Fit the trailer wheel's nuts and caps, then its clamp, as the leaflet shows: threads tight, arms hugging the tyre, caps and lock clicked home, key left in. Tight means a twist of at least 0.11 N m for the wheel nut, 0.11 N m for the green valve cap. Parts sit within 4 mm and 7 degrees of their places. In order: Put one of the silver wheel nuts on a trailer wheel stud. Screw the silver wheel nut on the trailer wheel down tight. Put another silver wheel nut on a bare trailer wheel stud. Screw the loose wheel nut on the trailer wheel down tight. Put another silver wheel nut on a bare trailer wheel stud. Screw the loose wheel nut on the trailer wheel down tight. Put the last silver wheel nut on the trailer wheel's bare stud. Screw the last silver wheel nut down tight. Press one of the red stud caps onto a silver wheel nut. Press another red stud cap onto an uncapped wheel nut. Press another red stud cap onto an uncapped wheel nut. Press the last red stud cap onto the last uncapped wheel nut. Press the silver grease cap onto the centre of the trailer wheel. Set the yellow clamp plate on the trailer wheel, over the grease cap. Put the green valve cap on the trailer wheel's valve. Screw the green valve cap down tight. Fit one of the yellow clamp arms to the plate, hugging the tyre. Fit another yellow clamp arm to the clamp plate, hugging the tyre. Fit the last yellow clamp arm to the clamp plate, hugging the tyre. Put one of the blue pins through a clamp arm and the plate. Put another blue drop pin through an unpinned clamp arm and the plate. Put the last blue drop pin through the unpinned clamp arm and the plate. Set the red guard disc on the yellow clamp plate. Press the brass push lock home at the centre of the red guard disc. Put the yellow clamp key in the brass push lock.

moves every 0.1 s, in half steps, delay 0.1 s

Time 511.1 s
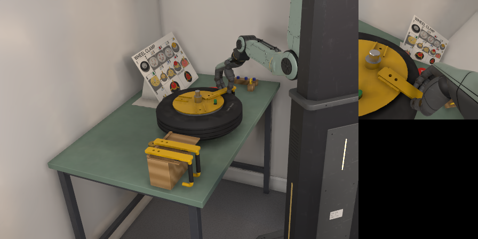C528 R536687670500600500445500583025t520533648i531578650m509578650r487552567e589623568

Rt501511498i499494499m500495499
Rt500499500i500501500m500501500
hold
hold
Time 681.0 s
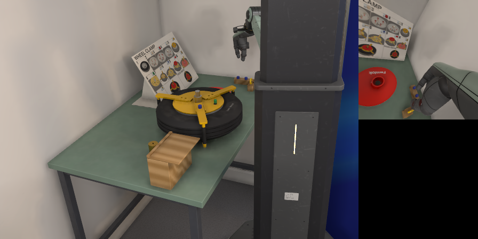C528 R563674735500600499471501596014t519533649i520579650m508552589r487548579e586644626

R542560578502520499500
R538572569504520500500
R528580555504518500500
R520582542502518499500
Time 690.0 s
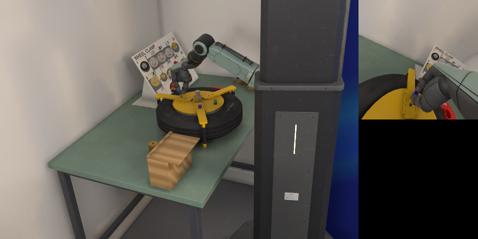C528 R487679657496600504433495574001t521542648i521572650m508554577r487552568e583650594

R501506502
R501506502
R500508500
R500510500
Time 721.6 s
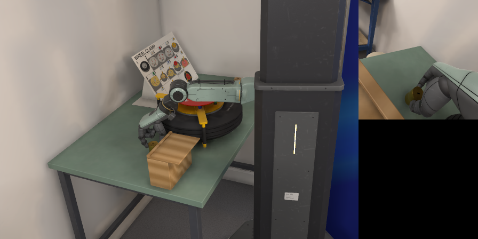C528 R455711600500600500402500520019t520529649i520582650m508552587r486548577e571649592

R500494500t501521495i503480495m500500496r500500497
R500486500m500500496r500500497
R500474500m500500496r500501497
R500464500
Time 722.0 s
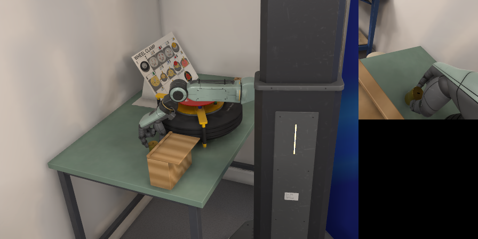C528 R455710600500600500402500520018t519529649i520582650m508552582r486549573e572649592

R501448502500506500500t502521495m500500496r500501497
R503434503500510500500
R508418508500514500500i503479494m500501497r500501497
R513408514500516500500
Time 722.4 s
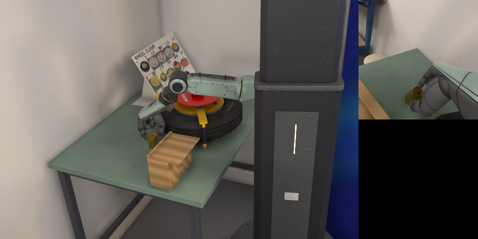C528 R456700600500600500403500524018t519529649i520582650m508552578r486550570e572649592

R519404520500518500500
R527406528499518498500m500502499r500501499
R537410536499518498500
R542416543502518499500
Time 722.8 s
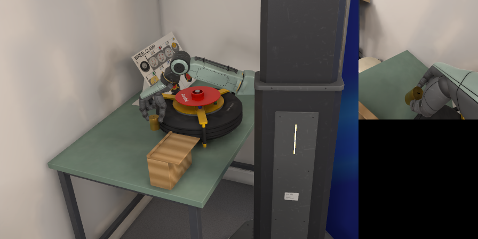C528 R460680604500600500407500536019t519529649i520582650m508553576r486551568e572649592

R550428551502518499500
R557438558499518498500
R565454566499520498500
R568470569501520497500
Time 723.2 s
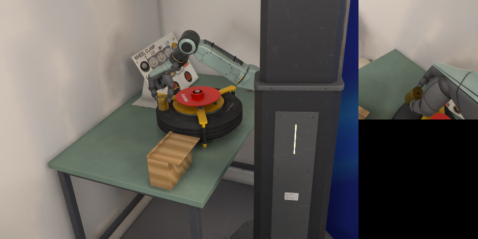C528 R472663617499600499414499550020t519529649i520582650m508554576r486551567e576650593

R572486572501518497500
R572494572501518497500
R574498571501518497500
R574498571502518499500
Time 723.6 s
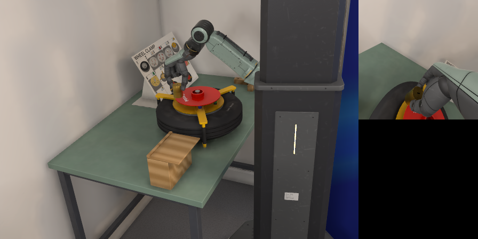C528 R488661632500600499421500562020t519529649i520582650m508554576r486551567e584650593

R568498567502518499500
R557498558502516499500
R542504543502512499500
R527512528
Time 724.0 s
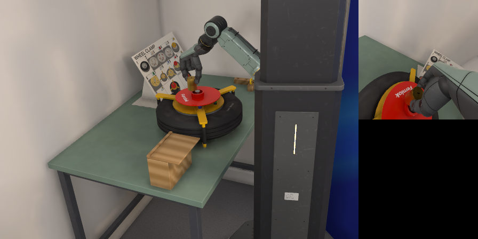C528 R500661645499600499429500570020t519529649i520582650m508554576r486551567e588651591

R514508513501504497500
hold
R500498500502500499500
hold
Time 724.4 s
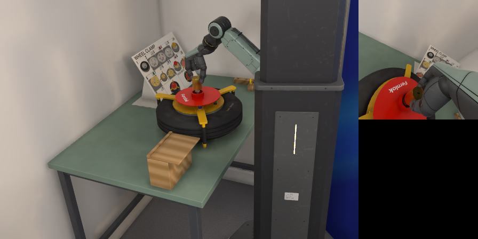C528 R504663648500600499431500573020t519529649i520582650m508554576r486551567e590651591

hold
Rt503525493i504475492
R500500500t505538487i507463486m500499501r500500501
R500504500502502499500t505540485i507461484
R500506500t505542484i508460483
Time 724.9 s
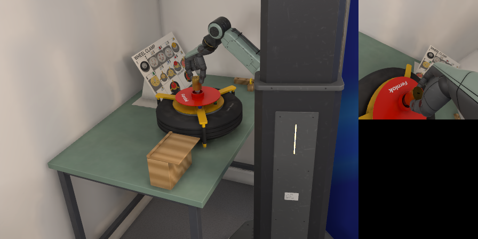C528 R504663648500600500431500573019t520530649i520582650m508554576r486551568e591651590

R502506499r500500499
R502504499m500501499
R500502500
R500502500
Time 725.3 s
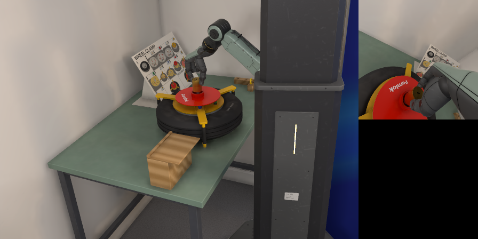C528 R504665648501600501432500573018t520530649i520582650m508554576r486551567e591651590

R500502500
R500502500
R500504500
R500506500
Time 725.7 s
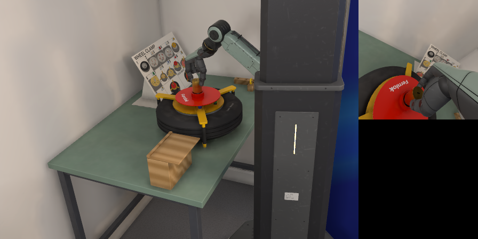C528 R504666648501600501432500573019t520530649i520582650m508554575r486551567e592651589

R500506500
R500506500
R500508500
R500508500
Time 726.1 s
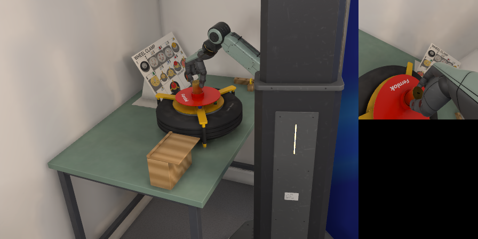C528 R504668648501600501432500573019t520530649i520582650m508554575r486551567e593651589

R500508500
R500508500
R500508500
R500506500
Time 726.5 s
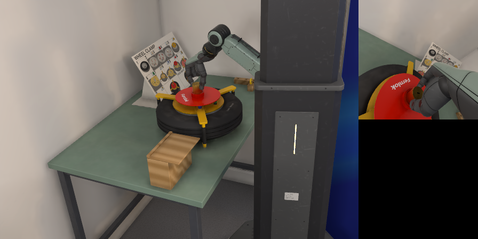C528 R504671648501600501432500573019t520530649i520582650m508554575r486551567e594651588

R500510500
R500514500
R500518500
hold
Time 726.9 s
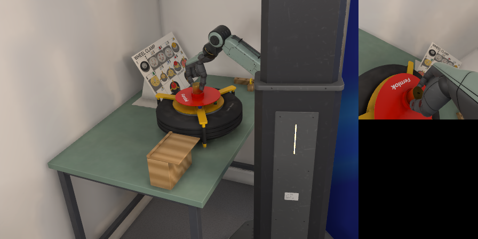C528 R504671648500600501432499573019t520530649i520582650m508554575r486551567e594651588

hold
hold
R500512500t502522494i504479494
R500506500t500501500i500499500
R500502500t500499500i500501500
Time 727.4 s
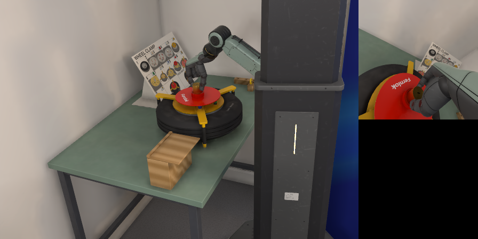C528 R504671648500600501432499573019t520530649i520582650m508554575r486551567e594651588

R500496500
R500490500t500500499
R500484500i500501500
R500476500t500496500i499504500m500500501r500500501
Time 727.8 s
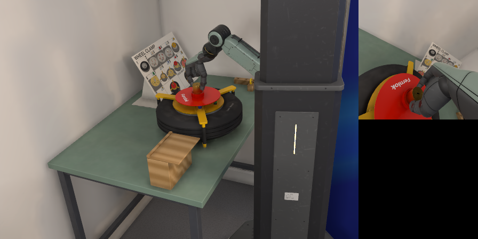C528 R504670648500600501432500573023t519527649i520584650m508554575r486551567e594651588

R500472500t500492500i499508500m500499506r500498506
R500470500t500492500i500507500m500499507r500497508
R503472503t500503500i500496500m500499512r500498511
R518490521500498500500t500510500i501490500m500499509r500499507
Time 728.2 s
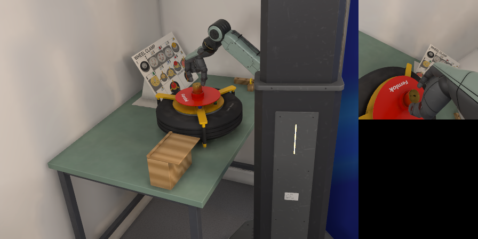C528 R504664648500600501432499573033t519520648i519591650m508553581r486549573e591651590

R535512542t500513500i501487500
R549524559499496498500t500510500i501494500
R558528569499496498500t500503500i501495500
R562530574500496500500t500502500
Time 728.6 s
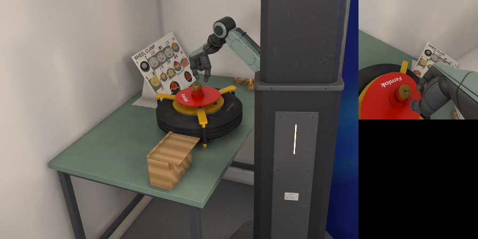C528 R513666659501600500430500571013t519534649i521579650m508552590r486548580e592651589

R562532574i500495499
R562532574502496499500t501508498i501490497m500500497r500501497
R562530574502496499500t500502500i500501500m499500500r500501500
R564530575502496499500m500500501r500500501
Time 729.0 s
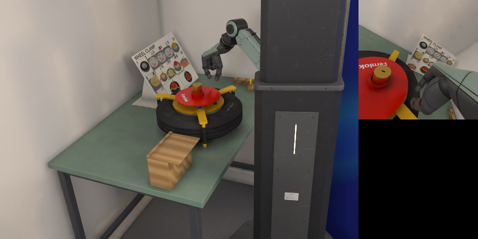C528 R525672673500600500428500569007t520536648i521573649m508552589r486548579e591651589

R563532575502496499500
R563530575
R564530573500498500500
R562530574500496500500
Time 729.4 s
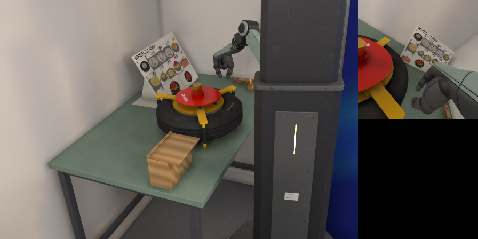C528 R539679690500600500426500567009t520536649i521577650m508552590r486548580e589651596

R563530575502496499500
R563530575502496499500
R562530574501496497500
R562530574501496497500
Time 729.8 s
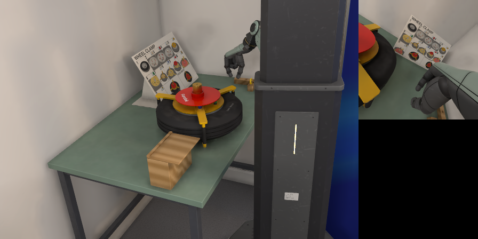C528 R552686706499600500424500564009t520536649i521577650m508552590r486548580e589649608

R562530574502496499500
R562530574502496499500
R562530574
R559528568502498499500
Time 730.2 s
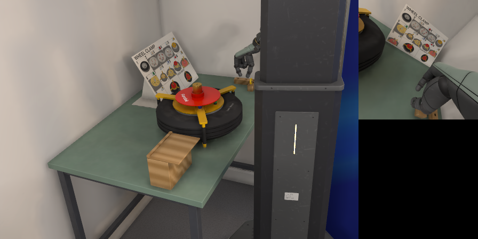C528 R568694725500600500421500561009t520536649i521577650m508552590r486548580e592644627

R552524560500496500500
R541518550
R532514539502498499500
R517508519
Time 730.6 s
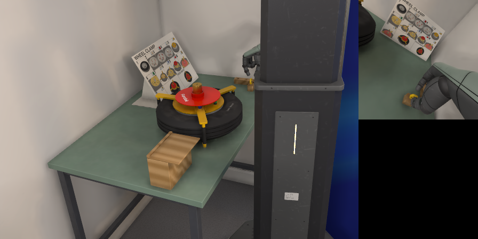C528 R578698736500600499420500560009t520536649i521577650m508552590r486548580e596639637

hold
hold
hold
R492508501
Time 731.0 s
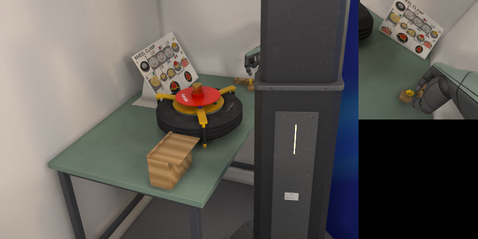C528 R580699739500600500419500559009t520536649i521577650m508552590r486548580e597638640

R483516501
R480518500
R482516499502500499500
R489518500
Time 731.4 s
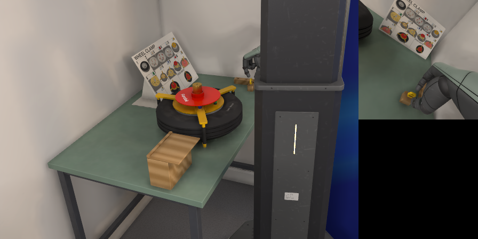C528 R577703739500600500419500559009t520536649i521577650m508552590r486548580e595638640

R497520499
R500518500
R500518500t500502500i500499500
R500516500t500505500i500495500
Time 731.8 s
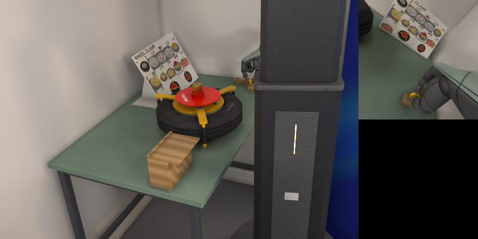C528 R576706739500600500419500559009t520536649i521577650m508552590r486548580e595638640

R500512500
Rt500504500i501495500
Rt500504500i501495500
Rt500504500i501495500
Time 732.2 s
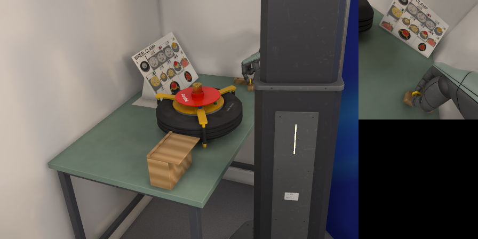C528 R576709739500600500419500559002t520541649i521572650m508552590r486548580e595637640

Rt499504500i500495500
Rt499504500i500495500
Rt500502499i500497499
Rt501508497i501492497m500500497r500500498
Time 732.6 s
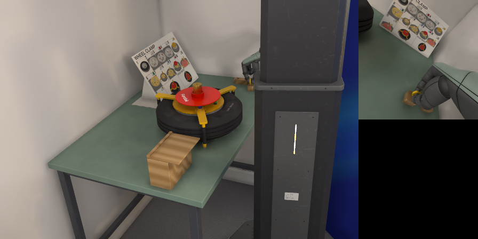C528 R576709739500600501419500559000t519544649i522567651m508552590r486548580e595638640

Rt502513495i502487495m500499496r500500496
Rt502515495i503486495m500500496
R500496500i503485494m500500496r500500496
R500490500m500500496r500500497
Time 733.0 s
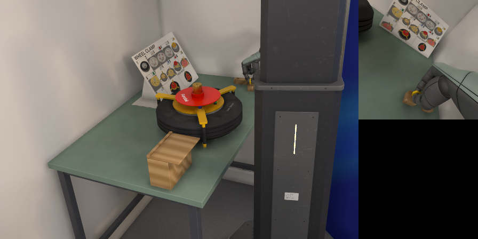C528 R576709739500600501419500559000t520546648i522566650m508552586r486549576e595638640

R500484500m500500496r500500497
R502480499m500500496r500501497
R502476499
R500474500m500500496r500501497
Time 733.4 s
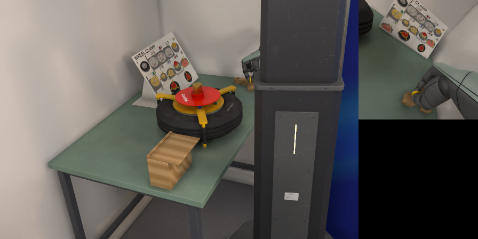C528 R576705739500600501419500559000t520546648i523565650m508552580r486549572e595638639

R500470500
R496468500m500501498r500501497
R471472497
R439476495
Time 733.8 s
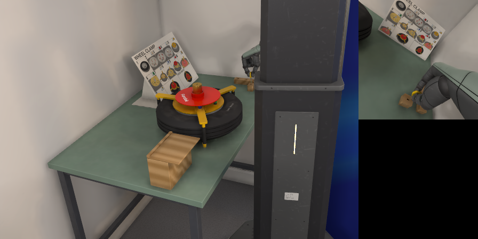C528 R575698739500600501420500559000t520546648i523565650m508553577r486550568e594638639

R415476490m500501499r500501499
R403472487
R398468480
R400466475
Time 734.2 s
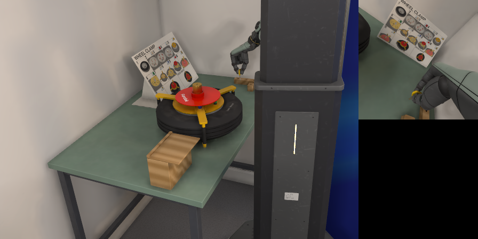C528 R559694737500600501420500559000t520546648i523565650m508554576r486551567e589639637

R402466470
R403464465
R408464457
R413464448498500501500
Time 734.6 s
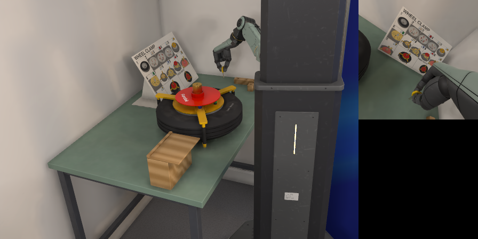C528 R537686730501600501420500559000t520546648i523565650m508554576r486552567e581641633

R417462442t504515495i501487495
R422460435
R431460425
R440460421
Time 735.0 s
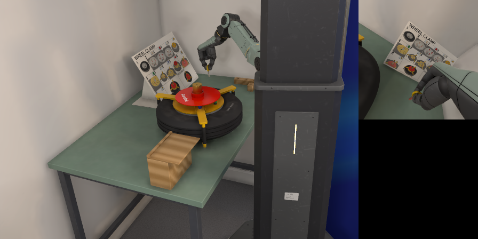C528 R516676715501600500420500560000t518546648i522565650m508554576r486552567e575644624

R449460415
R457460410
R465462404
R474464403
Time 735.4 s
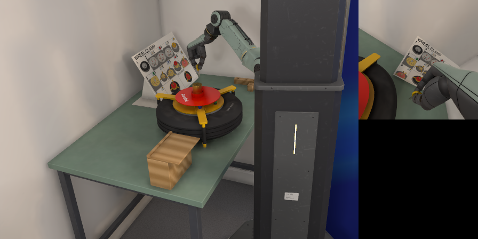C528 R506667696500600501420500560000t518546648i522565650m508554576r486552567e575647614

R482464401
R489466398
R496468395
R502468397t505515495
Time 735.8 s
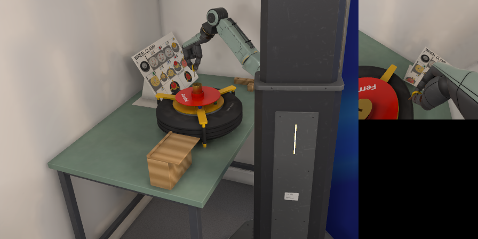C528 R502659674500600501420499560000t518546648i522565650m508554576r486552567e578649604

R504472403
R508478412
R508490431
R506500454
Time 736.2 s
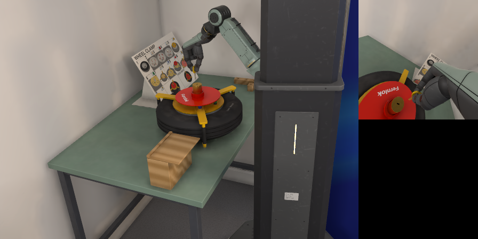C528 R503654655500600501420499560000t519546648i522565650m508554576r486552567e582650597

R503504477
R501502493
hold
hold
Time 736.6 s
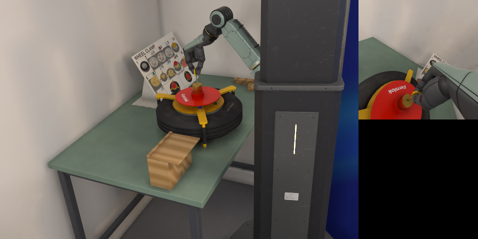C528 R504654649500600500420500559000t519546648i522565650m508554576r486552567e585650594

R501508497504500505500
R502514495510500509500
hold
R502502499503500503500
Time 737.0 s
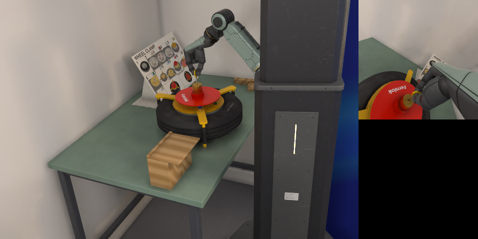C528 R504656648497600504420496559000t519546648i522565650m508554576r486552567e589651592

Rt506515495
hold
hold
R502500499
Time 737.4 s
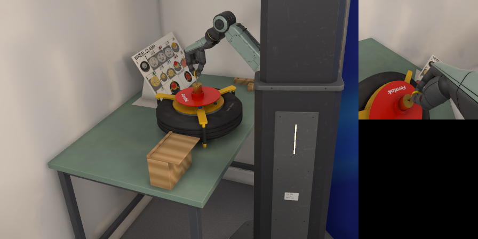C528 R504656648496600505420494559000t519546648i522565650m508554576r486552567e590651591

R503502501
hold
R500504500
hold
